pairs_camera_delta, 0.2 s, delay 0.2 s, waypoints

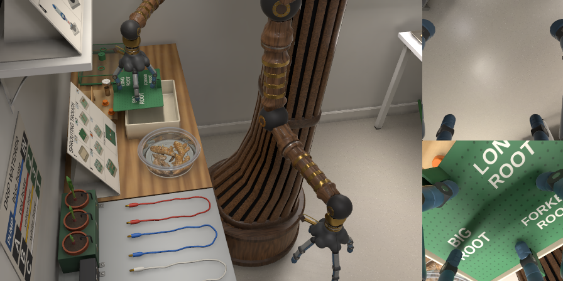R -340 -253 2018, -3 73 69, 99 -8 13, 125, tips 0 -76 180, 90 0 179, 0 69 183, -90 0 179. L 414 422 1637, -2 73 69, -21 -67 71, 195, tips 0 110 179, 110 0 179, 0 -110 179, -110 0 179. Base. Camera 2138, 2 -73 -69

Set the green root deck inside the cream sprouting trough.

R: position x=+50 y=+28 z=-28 rotation rx=+0.1 ry=-0.1 rz=+0.0 grip=+71 thumb thumb_x=+0 thumb_y=-44 thumb_z=-12 index index_x=+0 index_y=+0 index_z=+0 middle middle_x=+0 middle_y=+66 middle_z=-22 ring ring_x=-1 ring_y=+0 ring_z=-1 | L: position x=+0 y=+0 z=+0 rotation rx=+0.0 ry=+0.0 rz=+0.0 | base forward=+0 left=+0 turn_left=+0.0
